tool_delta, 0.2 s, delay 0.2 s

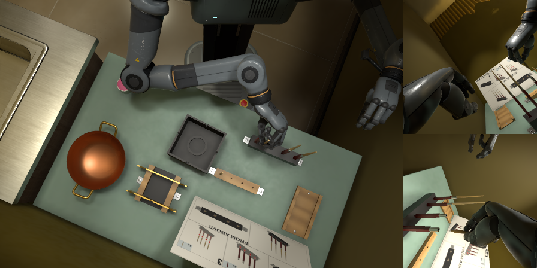R 190 944 130, -21 70 -69, 89 -16 -43, 0, tips 16 38 123, 24 55 126, 6 53 124, -14 43 56. L 468 926 188, -32 65 -69, 27 76 59, 20, tips 17 -28 123, 25 -66 125, 6 -65 125, -13 -40 67. Base. Camera 1159, 0 99 16, 100 0 0

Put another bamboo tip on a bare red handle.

R523530486500502489500t503518493i499487495m500494496r500500500 L500500500500500500501t500500500i500500500m500500500r500500500 B500500500
